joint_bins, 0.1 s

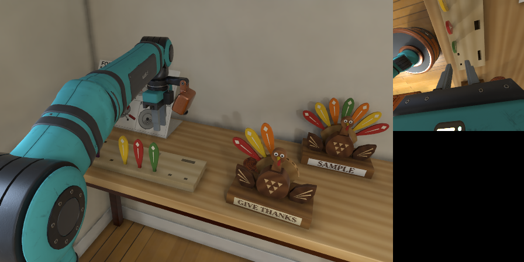R joints -19 0 88 -2 92 100, 624 183 211, 0 -3 -100, 99 15 0, 30. Camera -8 -260 606, 79 39 -48, 46 -89 4

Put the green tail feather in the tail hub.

127 128 132 129 124 128 70
